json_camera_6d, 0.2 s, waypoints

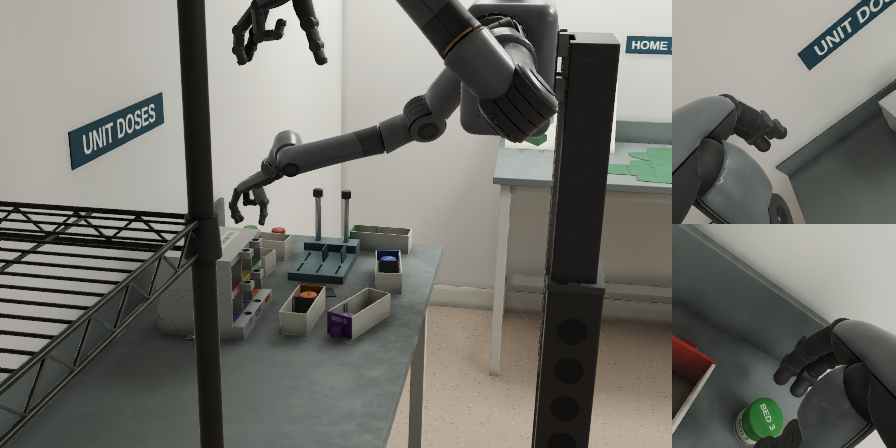R -222 -14 2311, 0 95 32, -93 -12 35, 48, tips 17 15 124, 26 79 125, 6 79 125, -13 40 67. L -82 -256 1356, 0 95 31, 98 7 -20, 96, tips 17 13 122, 29 -106 123, 6 -107 125, -13 -40 67. Base. Camera 771, 0 -95 -31
{"right": {"position": [-0.222, -0.014, 2.311], "rotation": [-0.365, 0.299, -0.882, -0.931, -0.118, 0.346], "gripper": 0.048, "thumb": [0.017, 0.015, 0.124], "index": [0.026, 0.079, 0.125], "middle": [0.006, 0.079, 0.125], "ring": [-0.013, 0.040, 0.067]}, "left": {"position": [-0.082, -0.256, 1.356], "rotation": [0.210, -0.307, 0.928, 0.978, 0.068, -0.199], "gripper": 0.096, "thumb": [0.017, 0.013, 0.122], "index": [0.029, -0.106, 0.123], "middle": [0.006, -0.107, 0.125], "ring": [-0.013, -0.040, 0.067]}, "base": [0.000, 0.000, 0.000]}

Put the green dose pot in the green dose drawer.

{"right": {"position": [-0.222, -0.014, 2.311], "rotation": [-0.374, 0.298, -0.878, -0.927, -0.119, 0.355], "gripper": 0.048, "thumb": [0.017, 0.014, 0.124], "index": [0.026, 0.079, 0.125], "middle": [0.006, 0.079, 0.124], "ring": [-0.013, 0.040, 0.067]}, "left": {"position": [-0.082, -0.256, 1.356], "rotation": [0.211, -0.306, 0.928, 0.978, 0.068, -0.199], "gripper": 0.096, "thumb": [0.017, 0.013, 0.122], "index": [0.029, -0.106, 0.123], "middle": [0.006, -0.107, 0.125], "ring": [-0.013, -0.040, 0.067]}, "base": [0.000, 0.000, 0.000]}
